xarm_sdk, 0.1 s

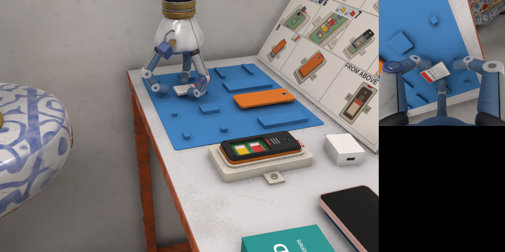R 447 95 11, -1 0 -100, -43 90 0, 44, tips 0 -30 133, 26 15 133, -26 15 133. Camera 228 -538 337, 30 80 -52, 93 -36 -1
arm.set_servo_cartesian([447.5, 95.0, 10.6, 180.0, -0.3, -154.3])
arm.set_gripper_position(265)
arm.move_thumb(0.0, -30.3, 132.6)
arm.move_index(26.2, 15.1, 132.6)
arm.move_middle(-26.0, 15.0, 133.0)

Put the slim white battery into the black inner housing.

arm.set_servo_cartesian([447.5, 94.8, 10.3, 180.0, -0.3, -154.2])
arm.set_gripper_position(258)
arm.move_thumb(0.0, -28.2, 132.6)
arm.move_index(25.3, 14.7, 132.6)
arm.move_middle(-24.7, 14.0, 133.0)
